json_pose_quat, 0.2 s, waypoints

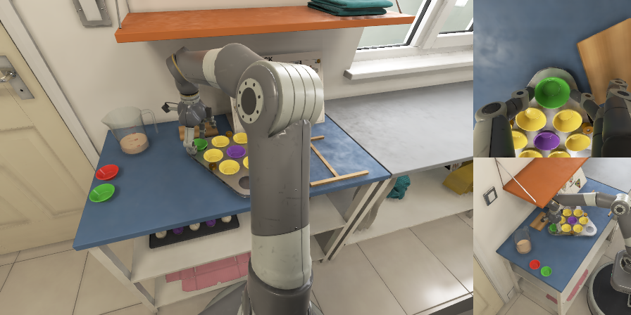R 625 -87 805, 3 -2 -100, 73 -68 4, 65, tips 0 -45 176, 30 111 168, 0 44 178, -30 110 168. Base. Head -31 42. Camera 11 114 1300, 63 -38 -67, -52 -86 0
{"arm": {"position": [0.625, -0.087, 0.805], "rotation": [0.016, 0.916, 0.400, 0.010], "gripper": 0.065, "thumb": [0.000, -0.045, 0.176], "index": [0.030, 0.111, 0.168], "middle": [0.000, 0.044, 0.178], "ring": [-0.030, 0.110, 0.168]}, "base": [0.000, 0.000, 0.000], "head": [-0.542, 0.737]}

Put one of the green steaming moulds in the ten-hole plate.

{"arm": {"position": [0.626, -0.088, 0.803], "rotation": [0.017, 0.916, 0.400, 0.010], "gripper": 0.051, "thumb": [0.000, -0.044, 0.176], "index": [0.030, 0.113, 0.167], "middle": [0.000, 0.043, 0.178]}, "head": [-0.540, 0.737]}
